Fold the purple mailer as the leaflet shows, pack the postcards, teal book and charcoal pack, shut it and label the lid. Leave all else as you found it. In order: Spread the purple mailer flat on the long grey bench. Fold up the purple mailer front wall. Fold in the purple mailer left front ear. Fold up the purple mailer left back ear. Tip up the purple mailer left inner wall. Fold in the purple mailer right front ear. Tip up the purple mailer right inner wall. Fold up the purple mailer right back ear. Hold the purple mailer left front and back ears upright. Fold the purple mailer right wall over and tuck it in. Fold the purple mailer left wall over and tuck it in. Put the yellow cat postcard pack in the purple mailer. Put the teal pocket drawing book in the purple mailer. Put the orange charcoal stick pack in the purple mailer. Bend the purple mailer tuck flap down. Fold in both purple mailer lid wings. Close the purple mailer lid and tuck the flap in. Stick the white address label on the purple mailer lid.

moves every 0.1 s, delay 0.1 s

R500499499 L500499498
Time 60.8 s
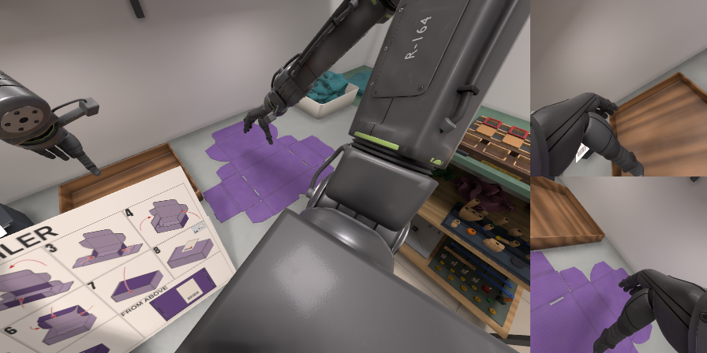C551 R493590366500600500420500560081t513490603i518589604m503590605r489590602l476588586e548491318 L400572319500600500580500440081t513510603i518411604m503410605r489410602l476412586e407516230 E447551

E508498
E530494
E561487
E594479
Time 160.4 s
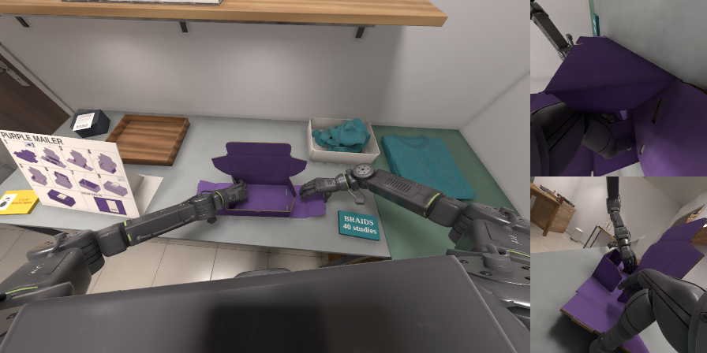C558 R543659327463592489407464507081t517487602i517583605m503583605r490584602l477582589e609590276 L473662339500564577400504496002t512482605i517466602m504469601r490460601l478460591e397602265 E494557

Rt493518503
R490503499t492522504
Rt491522504
Rt495514501 Li499510495m500502499
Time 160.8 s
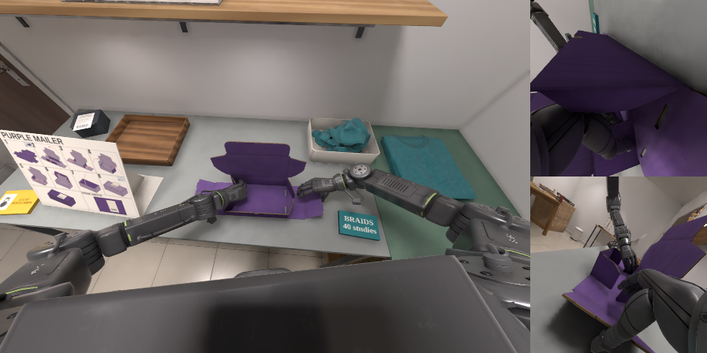C558 R541659327463592489407464507074t513496604i517583605m503583605r490584602l477582589e608591276 L474662339500564577400505496001t511480604i517465603m504468601r490460601l478460591e397602265 E494557

Rt498506500
Rt500501500
Rt501497500
R499499500500500499500t503495499i500498500m500497500r500498500l500498501e501496503
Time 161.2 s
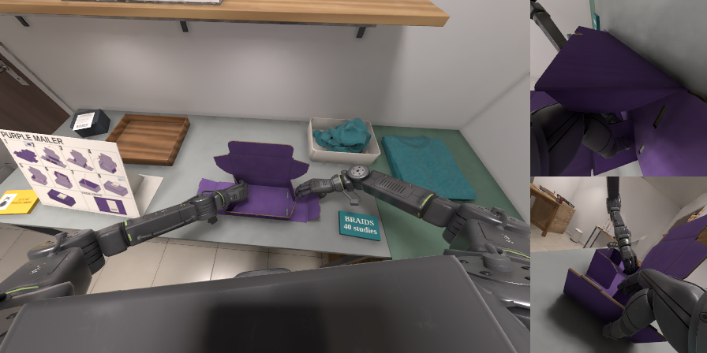C558 R540660326462592489408463507062t509508606i518583605m503583605r490584602l477582589e608592276 L474662339500565576400504496000t511479604i517465603m504468602r490460601l478460591e398602265 E494557

R497496500500500496500m500499500r500494500l500497502
R495492500499500492500t503507500i499494501m500497500
R494488500499500489500t502518499i499490501m500495500
R493487500499500486500t502521499i499489501m500494500
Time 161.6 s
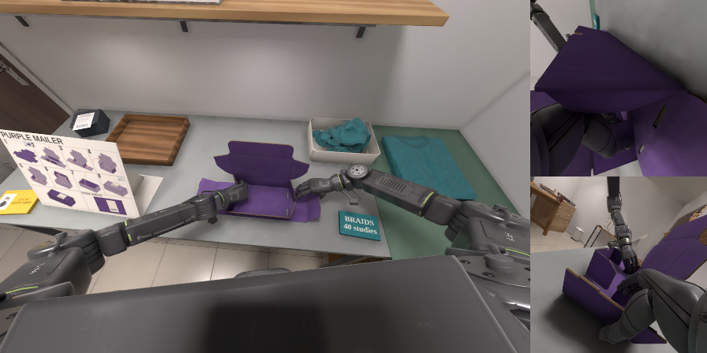C558 R540659326465593489406466507063t512505605i518580606m503581605r490579602l477579590e609590277 L475662339500565576400504496000t511479604i517465603m504468602r490460601l478460591e398602265 E494557

R492488499499500484500t501516498i500491501m500492500r500499500l500499500 Lt505473491i499511494m500503498
R491490499499500482500t500513497i500492499m500493500r500496500l500497501
R490492500498500480500t500506499i500496499m500496500
R489493500498500478500t499497500i500501499r500495500l500496501
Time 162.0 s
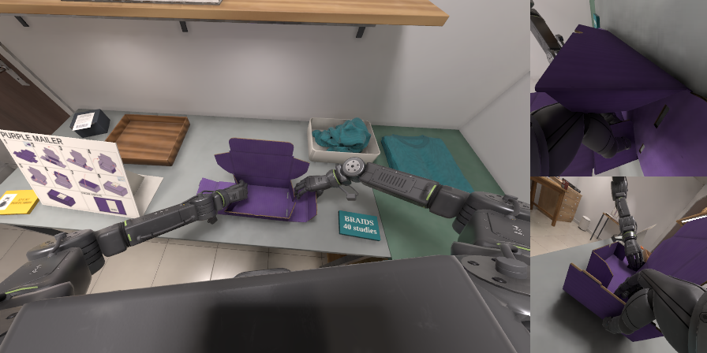C558 R538655326481597488402482508040t514517605i517568607m503571605r490577602l477578590e610585280 L474661339500564576400504497000t511479604i517466603m504468602r490460601l478460591e397602265 E494557

R488494500498500477500t499491500i501505499r500496500l500496501
R488493500499500478500t499491500m500502500
R487492501500501481500t499492500
R485490501500501486500i500501500
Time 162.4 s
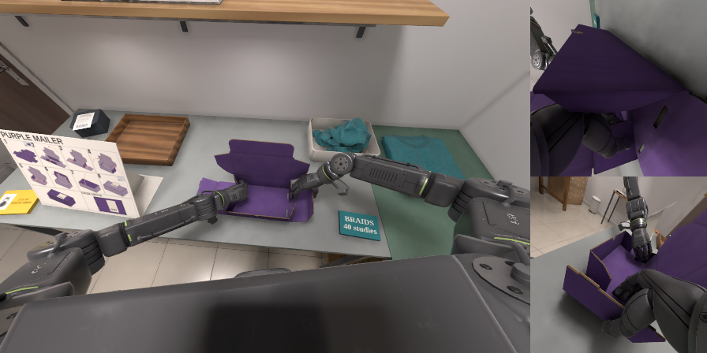C558 R536654326504599486400505508047t513510605i518570605m503570605r490572602l477573592e608582286 L475662339500565576400505497000t511479604i517466603m504468602r490460601l478460591e398602265 E494557

R481487501500500494500e489496516
R477485500500500501500
R474484500500500508500i500499500r500499500l500498500
R474482499501500513500t500503500i500498500m500499500r500496500
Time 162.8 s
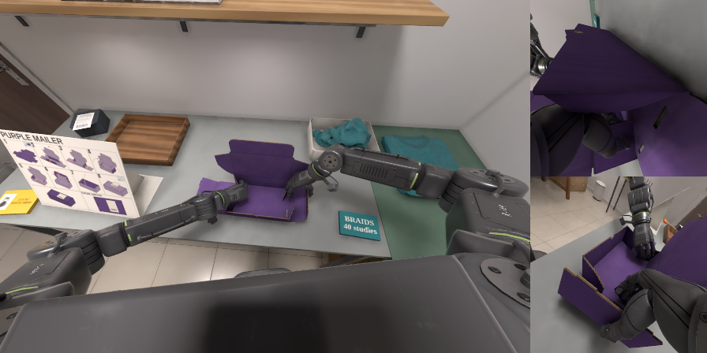C558 R531650326514598486401515508053t512505605i518571605m503571605r490570602l477573592e604581291 L475662339500565576400505497000t511479604i517466603m504468602r490460601l478460591e398602265 E494557

R482469499502500518500t500504500i500499500m500501500r500498500 Lt506473491m500504497
R494455499502500521500t501504500i500503500m500502500r500504500l500501500
R510445499502500522500t501502500i500505500m500504500r500507500l500505500
R524444498501500521500i500498500m500497500r500499500l500501500
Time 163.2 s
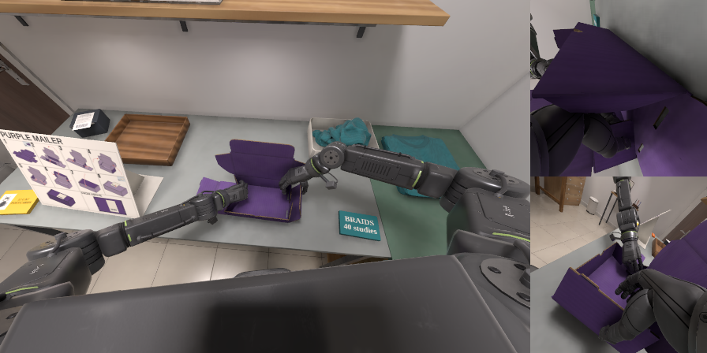C558 R524642326498599487400499508054t512504604i518570605m503572605r490569602l477571592e606580290 L475662338501565576400505497000t511479604i517466603m504468601r490460601l478460591e398602265 E494557

R538456496501501518500t500505500m500498500r500494500l500495500
R548471492500503515500t500513500i500492500m500496500
R557490489498505513500t501522498i499489499m500495499r500499500l500498500
R561504485497507511500t502525496i499487498m500492499
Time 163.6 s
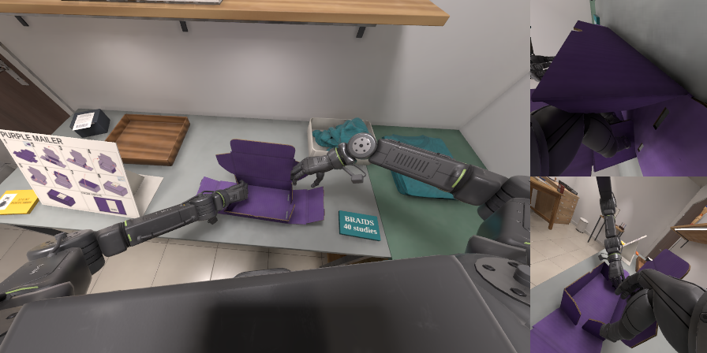C558 R533627325477597488403478509048t513509604i518568605m503570605r490567602l477569592e616573279 L475661339501565576400505497000t511478604i517466603m504467602r490460601l478460591e398602265 E494557

R564513484497508509500t500498500i500502500m500499500
R563519484497508508500t499487502i501508501
R558529489498506507500t499484502m500503501 Lt506475492m501506497
R549538493499503506500
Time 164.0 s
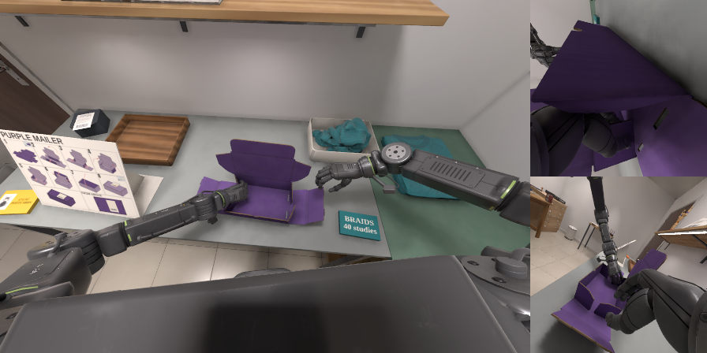C558 R552629321466593488407468517034t513519604i517564605m503567605r490568602l477569592e623567267 L475661339501565576400505497000t511478604i517466603m504467602r490460601l478460591e397602265 E494557

R533532497i500501500
hold
hold
hold
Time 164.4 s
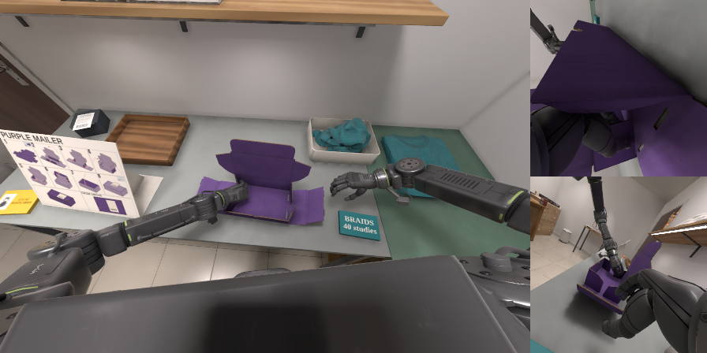C558 R564639319460591488409463520044t513511604i518568605m503568605r490568602l477569592e623568264 L475661339501564576400505497000t511478605i517466603m504468602r490460601l478460591e397602265 E494557

hold
R500500499500500500500
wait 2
R497500496501501499500t500497500i500503500m500503500r500503500l500503500 L497502500501502499500
R495499492502501497500t500492500i500508500m500508500r500508500l500508499 L495502501500503499500
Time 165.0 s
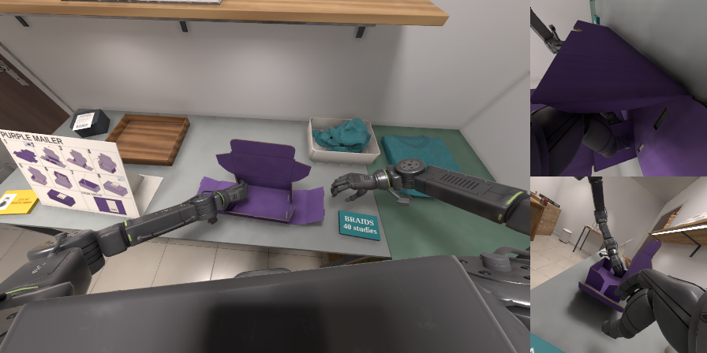C558 R564639319460591488409463520044t513511604i518568605m503568605r490568602l477569592e623568265 L475661339501564577400505497000t511478605i517466603m504468602r490460601l478460591e397602265 E494557

R493499489503501496500 L492502501500505500500m501506495
R492499488503501495500 L491502502500505500500
R492499489503502495500 L490503502501506500500
R490500489503502495500t500498500i500502500m500502500r500502500l500501499 L489503503501506499500
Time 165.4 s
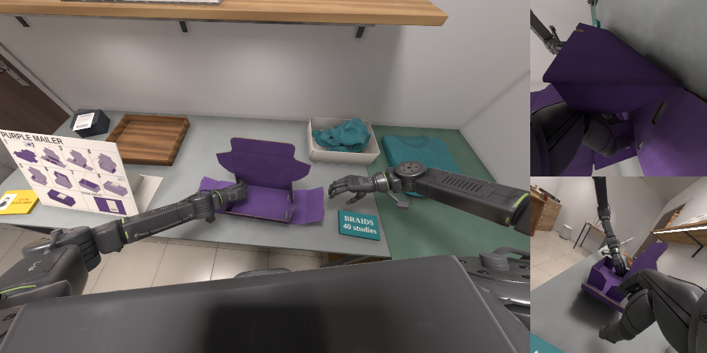C558 R563639317463592491408465520059t513504604i518575605m503575605r490575602l477577591e624566263 L473661339504565576400505501000t512478604i517466602m504467602r490460601l478460591e396599267 E494557

R484501493502501495500t500493500i500507500m500507500r500507500l500506498 L489504503501506499500
R476502498501501496500t500492500i500507500m500507500r500508500 L488504504501506499500t504474490i499508496m500502500
R468503503500500497500t500494500e495510511 L488505504501505499500
R464503506499500497500t500498500 L489506504502505499500
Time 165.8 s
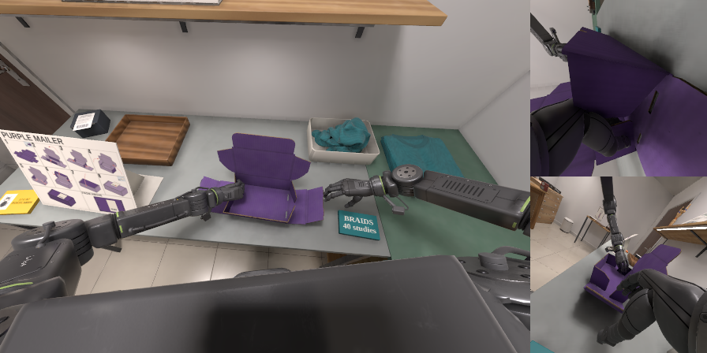C558 R559640315468595494407470521071t513498604i518581606m503581605r490581602l477580590e624565263 L471661339508565575400505507000t511476604i517466603m504466602r490460601l478460591e393595270 E494557

R463503507499500497500 L492506504502504499500
R465503506499500497500
R474502505 L496506503
R484501503
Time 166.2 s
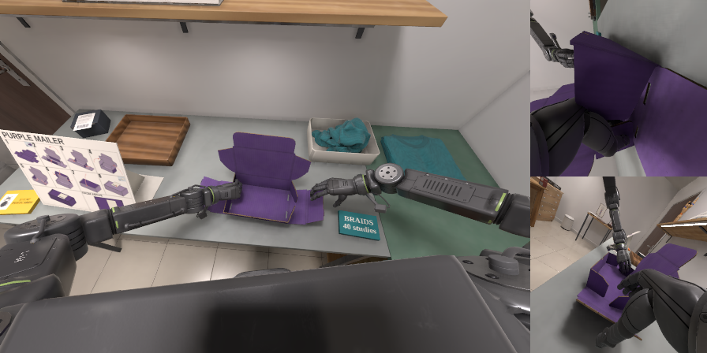C558 R548642316471595493406473521075t513495604i518583605m503583605r490584602l477582589e622569267 L469661340511566574401505511000t511474603i517465603m505464605r490460601l478460591e393593271 E494557

hold
hold
hold
hold
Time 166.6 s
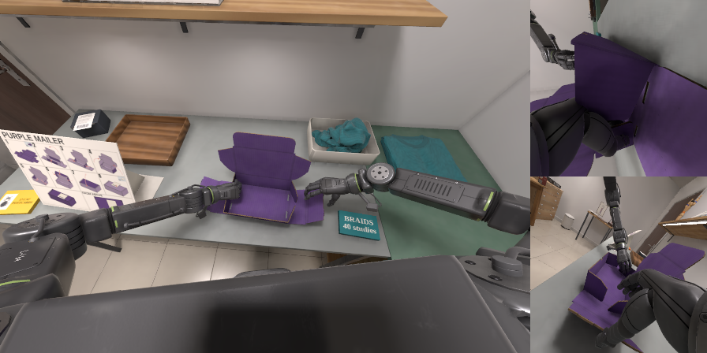C558 R545642317472596493406474521075t513495604i518583605m503583605r490584602l477582589e621571269 L469661340511566574401505511000t511474603i517465603m505464605r490460601l478460591e393592272 E494557

R496496500498500492500
R492492500496500484500
R488490497495501478500
R484491492496504476500
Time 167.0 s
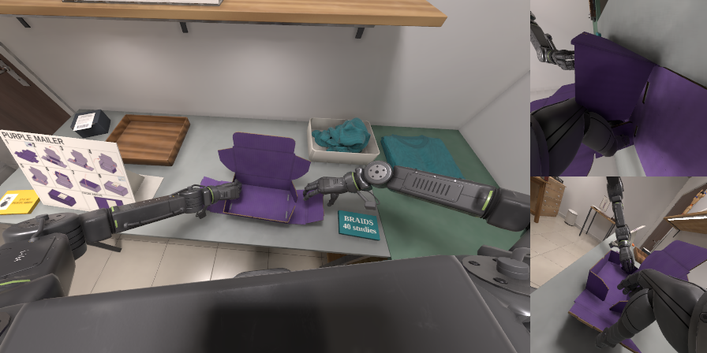C558 R544641316481598490404483521075t513495604i518583605m503583605r490584602l477582589e620571270 L469661340511566574401505511000t511474603i517465603m505464605r490460601l478460591e392592272 E494557

R478494482497507476500
R471498473498510477500
R466500468499512478500
R466502468500513479500
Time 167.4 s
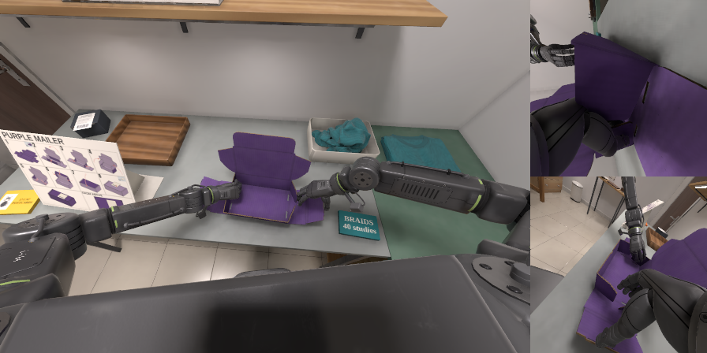C558 R538639310506599486404509527075t513495604i518583605m503583605r490584602l477582589e619571275 L469661340511566574401505511000t511474603i517465603m505464605r490460601l478460591e393592272 E494557

R474504477500511485500
R485507488
R494510496
R498512499
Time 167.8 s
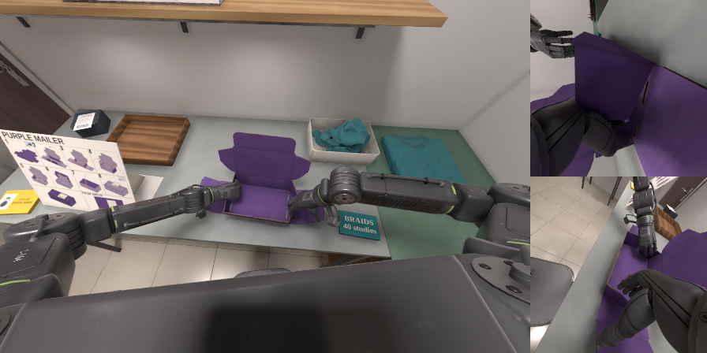C558 R531641302520597485410524537075t513495604i518583605m503583605r490584602l477582589e614578281 L469661340511566574401505511000t511474603i517465603m505464605r490460601l478460591e393592272 E494557

R500511502498501501500
R500509505496501502500
R500506508494502503500 L499506502
R501505510492502503500m500501500 L498506501
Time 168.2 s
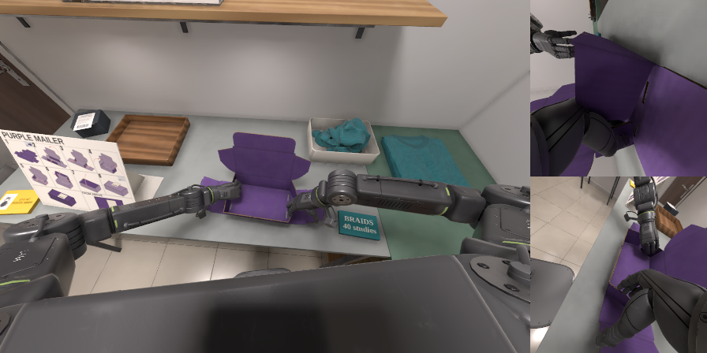C558 R531644303518597482411524538074t513495604i518583605m504581605r490584602l477582589e612579281 L469661340511566574401505511000t511474603i517465603m505464605r490460601l478460591e393592272 E494557

R502506511491502503500 L498506500
R502506511491502503500m499504501 L497506499
R502505508493502502500m498505501 L498505499
Rm498506501
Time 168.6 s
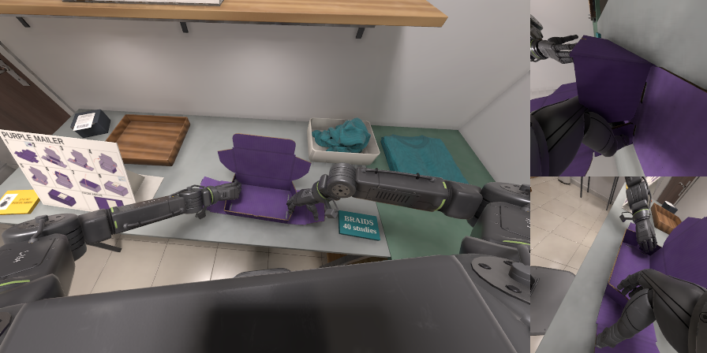C558 R531645306514595474410524537073t513495604i518583605m505579605r490584602l477582589e612579282 L468661340512566574401505511000t511474603i517465603m505464605r490460601l478460591e393592271 E494557

Rm498507501
Rm497507501
Rm497508501
hold
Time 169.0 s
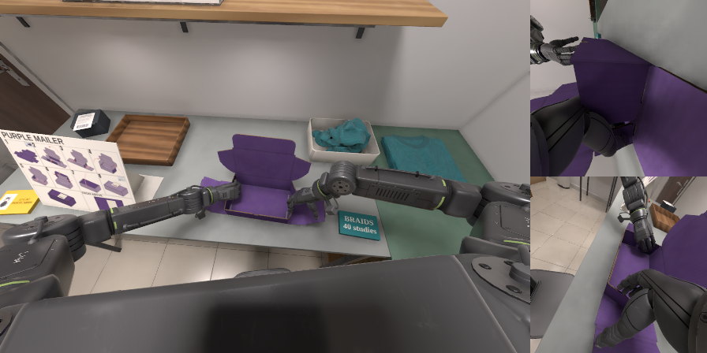C558 R531645306513595472410523538074t513495604i518583605m504581605r490584602l477582589e612579282 L468661339512566575401505511000t511474603i517465603m505463605r490460601l478460591e393593271 E494557

hold
Rm498506500
hold
hold
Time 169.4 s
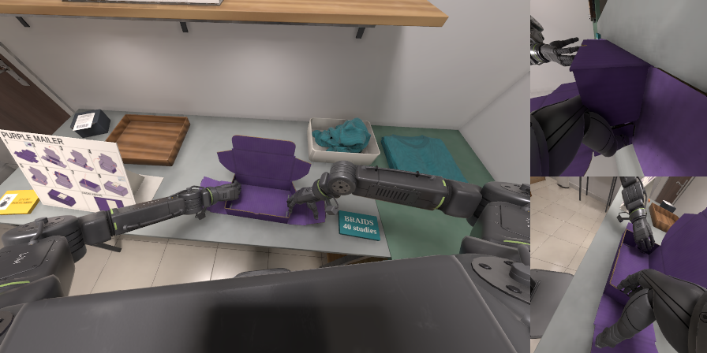C558 R531645306513595472410523538076t513496604i518583605m502586605r490584602l477582589e612579282 L468662339512565575401505511000t511474603i517465603m505463605r490460601l478460591e393593270 E494557

Rm500501501
Rm501500501
Rm501499501
Rm502499501
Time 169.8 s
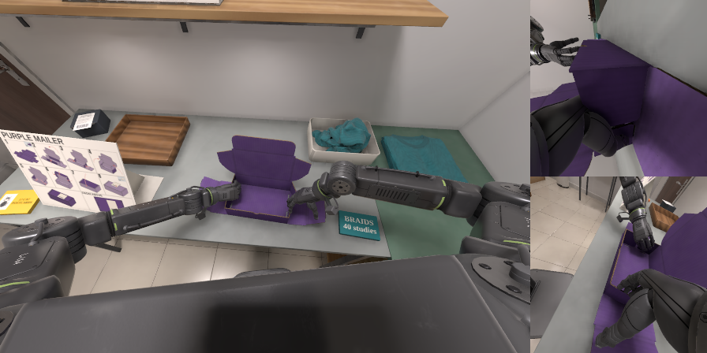C558 R531645306513595472410523538076t513496604i518583605m501587605r490584602l477582589e612579282 L468662339512565575401505511000t511474603i517465603m505463605r490460601l478460591e393593270 E494557

Rm502498500
hold
R500499498m502499500 L499504500
R500490498m502499501 L499504500500500500500
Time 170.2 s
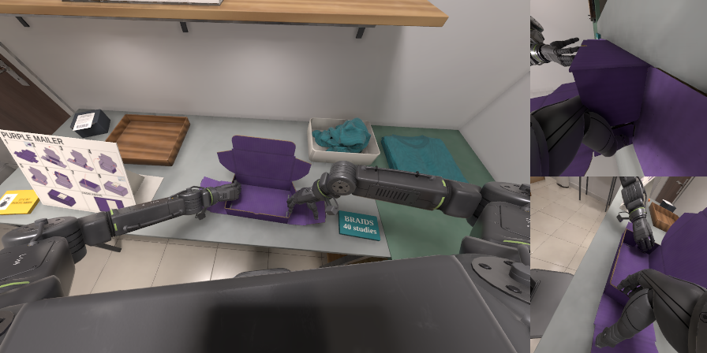C558 R531645306513595472411523538075t513496604i518583605m503584605r490584602l477582589e612579282 L468662339512565575401505511000t511474603i517465603m505463605r490460601l478460591e393593269 E494557

R504483502501498501500t500496500i500504500m501504501r500504500l500505498 L499505500499500500500
R514484509504495507500t500494499i500506499m500506500r500506500l499506497 L499505501498500500500
R525490516508491513500
R533495521510489517500 L499505501499500500500
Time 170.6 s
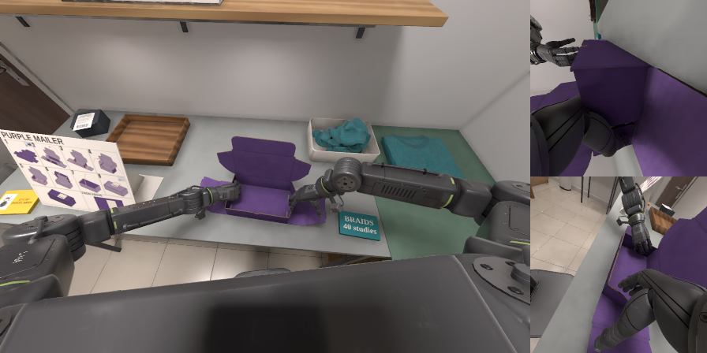C558 R533641307511596474409520536081t513491604i518588605m504589606r490589602l476587587e614577281 L469662339512566574401505511000t510474603i517465603m505463605r490460601l478460591e393592270 E494557

R535501522512488518500m499500500
R532509521511490518500
R525522517510492517500
R513539512508496514500
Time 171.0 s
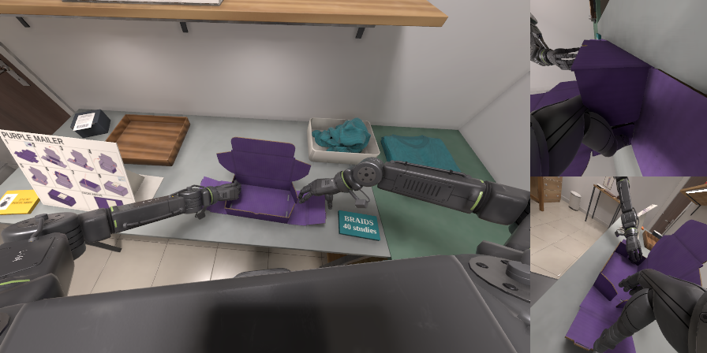C558 R543642314494599485403498525081t513490603i518589604m503590605r490590602l476588586e619571274 L468662339512567573401505511000t510474603i517465603m505463605r490460601l478460591e392592271 E494557

R501546508506498511500t500501500m500499500r500499500e491523503
R488537505504500507500e488523509
R479521504502500504500t500503501i500496501m500496500r500496500l501497502
R475508504t500505501i500495501m500496500r500496500
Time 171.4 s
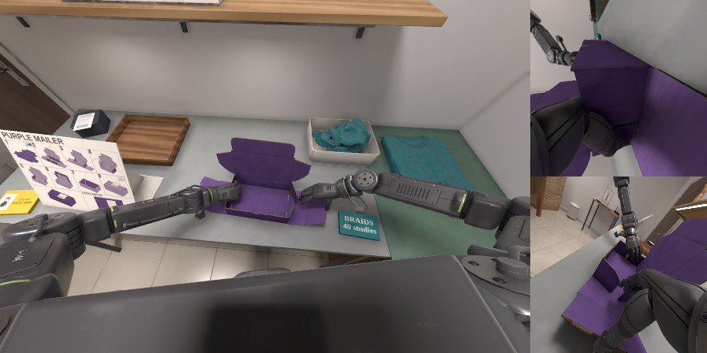C558 R543654317482598490404485522081t513487602i518589604m503589605r490589602l476588586e617576273 L468662339512567573401505511000t511474603i517465603m505463605r490460601l478460591e392592271 E494557

R474502504m500496500r500496500l500497502
R475499503500500499500t500518505i500497501m500500501r500496500l500497502
R477498502500500498500m500501500
R480497502500500497500 Li498511494m499505497
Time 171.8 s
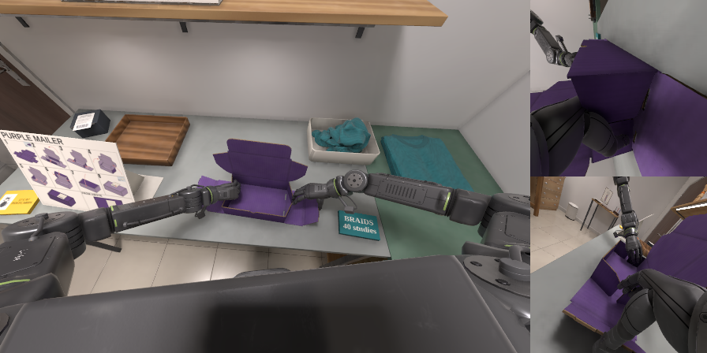C558 R536655318482598490404485522081t513487602i518583606m504584606r490583602l476583588e614580277 L468662339512567573401505511000t511474603i517464603m505464604r490460601l478460591e392592272 E494557

R482498501499500496500
R485497502499500495500t500511501i500499500m498501499r500499500l500499500
R488496502499500494500t500505500m498501500
R489495501499500493500
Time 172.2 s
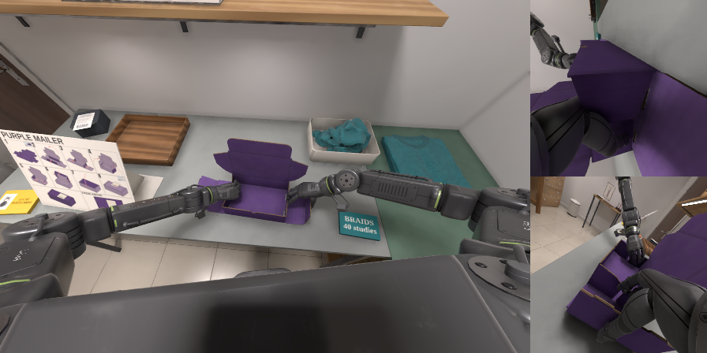C558 R532654319487599489403489522067t513503606i518581606m505584605r490582602l477582589e613580280 L468662339512567573401505511000t511474603i518463604m505464605r490460601l478460591e393592271 E494557

R489494501499500493500t500503500i500499500m499499500r500498500l500499501
R488493501499500494500t500505500i500498500
R487491502499500495500t500507500m499498500
R485489502499500496500t500509500i500498500m499498500r500499500
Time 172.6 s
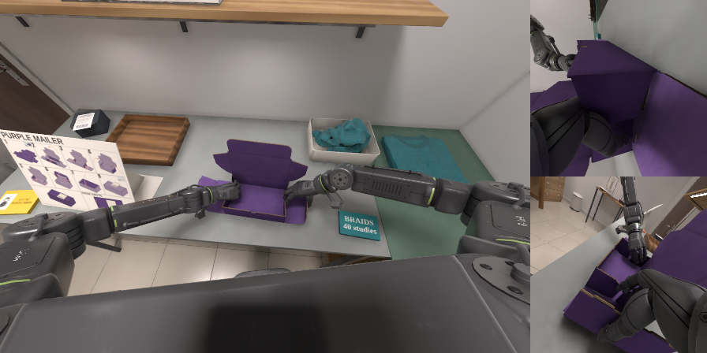C558 R529652319494599488402496522067t513501605i518578607m504583605r490580602l477581590e610580283 L468662339512567573401505511000t511474603i518463604m505464605r490460601l478460591e393592271 E494557

R482487502500500498500t500512500i500497500m500497500r500498500l500499500
R479485502501500501500t500513500i500497500m500497500
R475484502501500504500t500515500i500496500m500497500r500499500l500498501e492500511
R473485503501500505500t500513500m500497500r500498500l500498501
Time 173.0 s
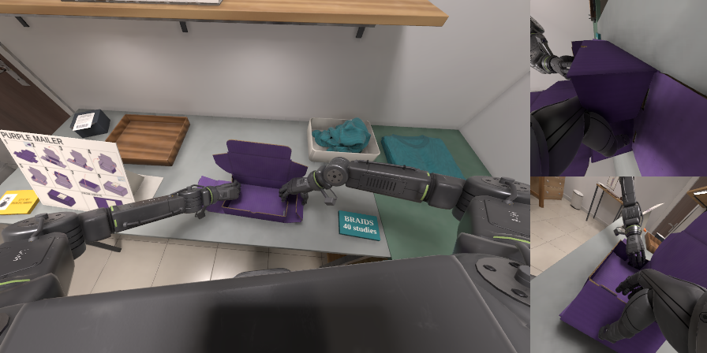C558 R524648320495599488402498522061t513504605i518575607m503580605r490578602l477579590e608580286 L468662339512567573401505511000t511474603i518463604m505464605r490460601l478460591e393592271 E494557

R475480503501500506500t500504500i500501499m500499500
R481465502502500508500m500501500
R494451500503500510500
R512443497503500513500t500505500i500498500m500498500r500496500l500497501
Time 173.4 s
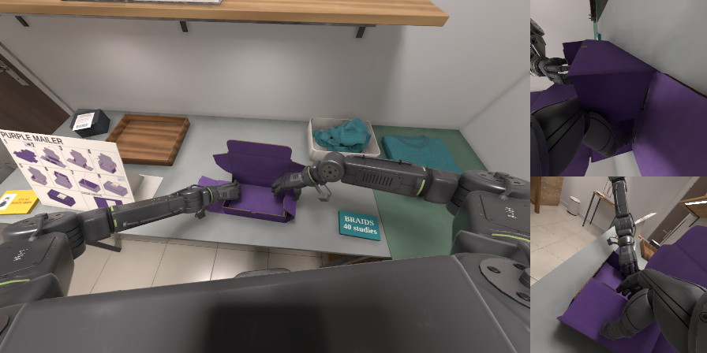C558 R517641321489599489403491522057t513508605i518575606m503579605r490576602l477577591e607580289 L468662339512567573401505511000t511474603i518463604m505464605r490460601l478460591e393592271 E494557

R529449492503501514500
R544467486502503514500i500497500m500497500r500496500l500497501
R553486481500505512500t500505499i500496500m500496500r500497500l500497500 Lt504478492i498513493m499504497
R558502477499506510500t500506499i500495500m500495500r500496500l500496500
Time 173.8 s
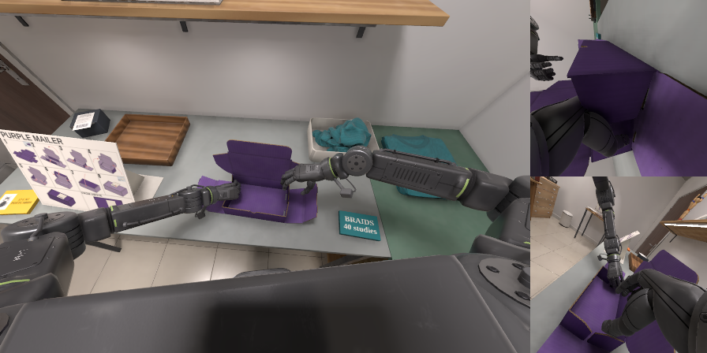C558 R525626318475596492405477523050t513512605i518572606m503577605r490572602l477574592e616572280 L468662339512567573401505511000t511474603i518463604m505464605r490460601l478460591e393592271 E494557

R560511476498507509500t500498500i500499500m500497500l500498500
R561516476498507508500t500496500i500498500m500495500l500498500
R559523478499506507500m500495500
R555532483500504506500t500502500i500499500m500499500
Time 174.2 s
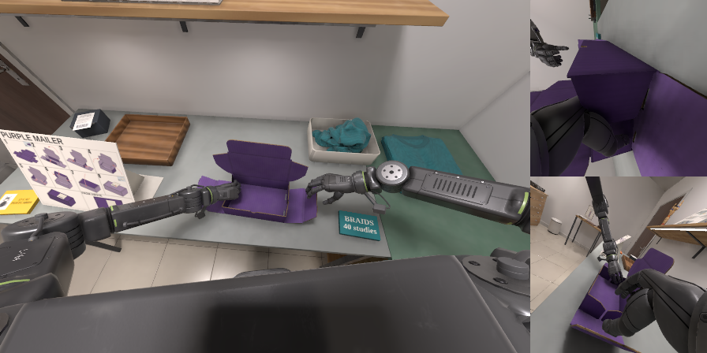C558 R543630311464593492410468530045t513512605i518569606m504571605r490569602l477570592e624563264 L468662339512567573401505511000t511474603i517463604m506464604r490460601l478460591e393592271 E494557

R546535489501502505500t501511498i500495499m500499499
R530526494t500499500i500499500m500498500
R515514497501501502500
R505505498i500502500
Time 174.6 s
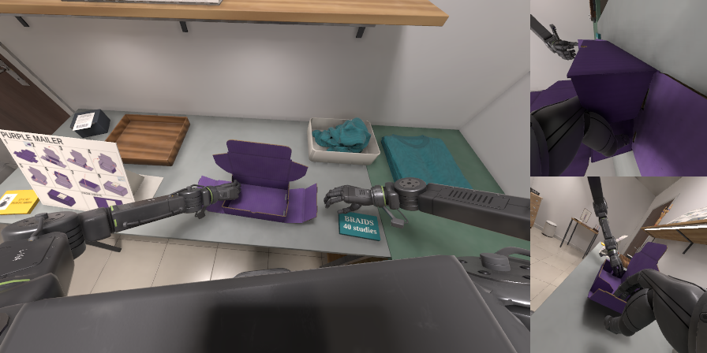C558 R557639308459591494413463533039t513516604i518566605m504569605r490569602l477570592e626560259 L468662339512567573401505511000t511474603i517463604m506464604r490460601l478460591e392592271 E494557

hold
hold
hold
R495516501 L499503499
R491532502501499501500 L499503499500500500500
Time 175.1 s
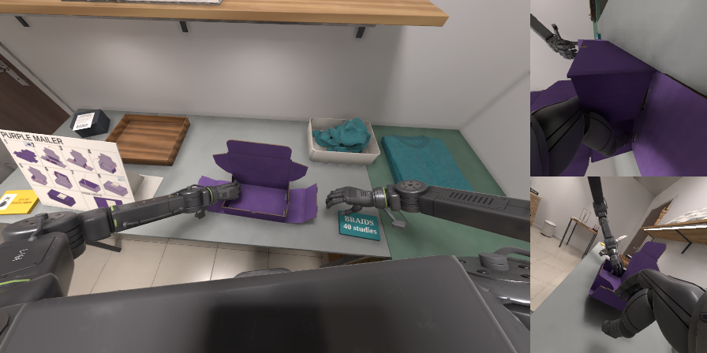C558 R558640308458591494413462533044t513511605i518568605m504567605r490569602l477570592e626560259 L468662339512567573401505511000t511474603i517463604m506464604r490460601l478460591e393592271 E494557

R488546503501499502500 L498503499
R486547504501500503500 L497503499499500500500
R480533504501500502500 L497502499
R474515504501499501500e490527505 L497502499
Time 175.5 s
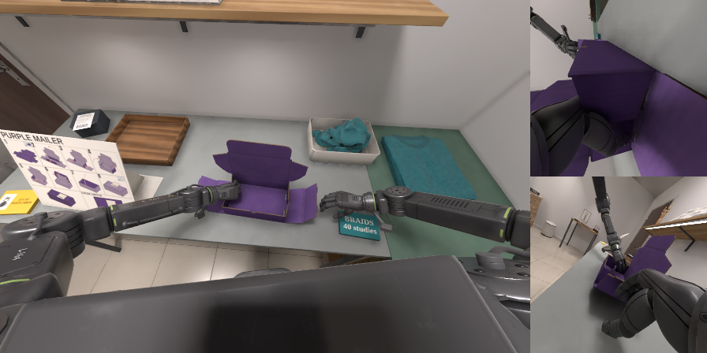C558 R555651309457590494414460532044t513511605i518568605m504567605r490569602l477570592e623570262 L468662339511568573401505511000t511474603i517463604m506463604r490460601l478460591e392591272 E494557

R471497504501498501500e494516502
R470487504501497501500e495512502
R470481504501497502500e496508503 L498503499500500500500
R470479505501497502500
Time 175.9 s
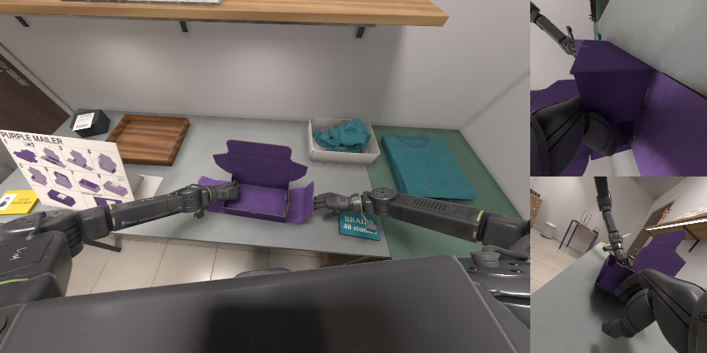C558 R546654310455589494414459530044t513511605i518568605m504567605r490569602l477570592e621577264 L467662339512568572401505511000t511473603i517463604m506463604r490460601l478460591e392590272 E494557

R471480505501496502500
R470482506501495503500m500501500
R468487506501494503500
R467491506501493504500m500502500
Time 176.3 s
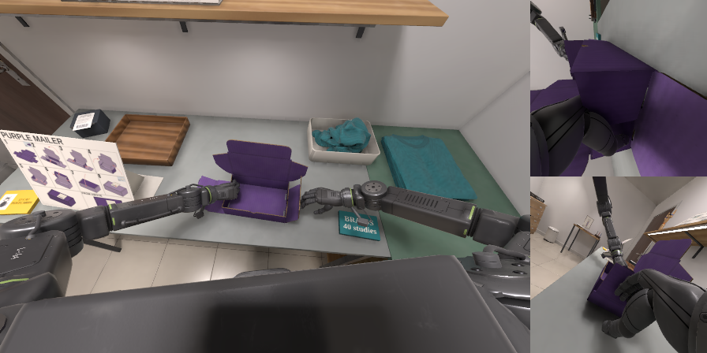C558 R537648312453588493414457526043t513511605i518568605m504567605r490569602l477570592e619579266 L467662339511568572401505511000t511473603i517463604m506463604r490460601l478460591e392590272 E494557

R465495507501493504500
R465498507501493503500
R465501507500494501500
R466503506m499502500r499500500
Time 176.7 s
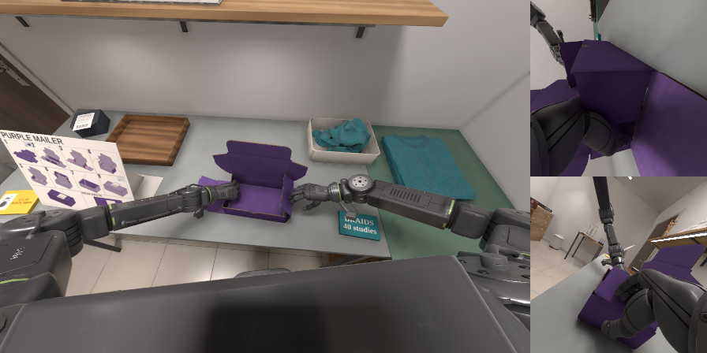C558 R527646314450586491414453519044t513511605i518568605m504567605r490568602l477570592e615584271 L467662339511569572401505511000t511473603i517463604m506463604r490460601l478460591e392590272 E494557

R475502504500498499500 Lt503479492i498514492m498505498
hold
R493501500m500503501
Rm500503501
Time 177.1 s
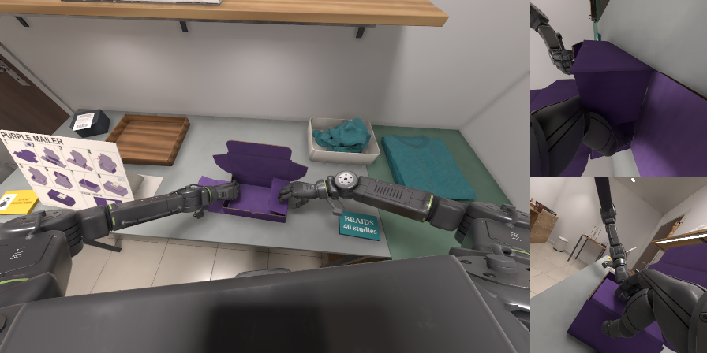C558 R518646316451586489413453516044t513511605i518568605m503567605r489568602l477570592e610588276 L467662339511569572401505511000t511474603i517464603m503463605r490460601l478460591e392590272 E494557

hold
hold
R494504501499498496500 L500502500t504475490i498515491r500501500
R490508502499497492500e492497518 Lt505473488i497516490m502506496
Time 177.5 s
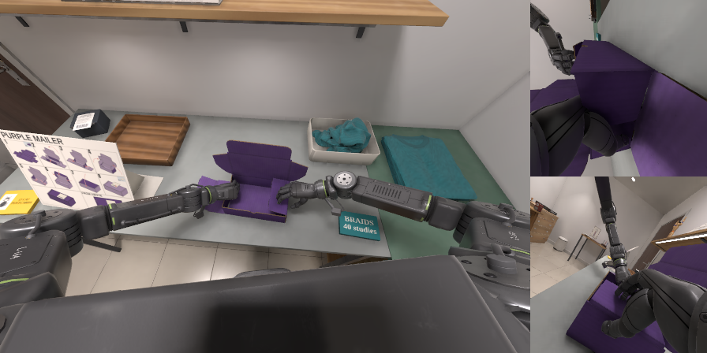C558 R518646316451587489413453516044t513511605i518568605m503569605r489568602l477570592e610588276 L467662339511569572401505511000t510474603i517464603m503463605r490460601l478460591e392590272 E494557

R488511502498497488500m501501501e489493525 L500501500500500500500t505472488i497517490
R490512502497498485500t500503500i500497500m501498501r500497500l500498500 Lr500501499
R494512501497499483500i500498500m500499500l500497500
R497512501497500483500t500508499i500496500m500498499l500495500
